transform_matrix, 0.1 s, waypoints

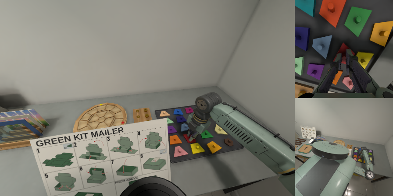R 570 -189 834, 0 0 -100, -78 -62 0, 11. Base. Camera 241 11 1353, 76 10 -64, 12 -99 0
matrix: 0.625 -0.781 0.002 0.570 -0.781 -0.625 -0.003 -0.189 0.003 0.000 -1.000 0.834; gripper: 0.011
base: 0.000 0.000 0.000

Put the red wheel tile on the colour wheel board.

matrix: 0.624 -0.781 0.003 0.570 -0.781 -0.624 0.002 -0.189 0.001 -0.003 -1.000 0.864; gripper: 0.000
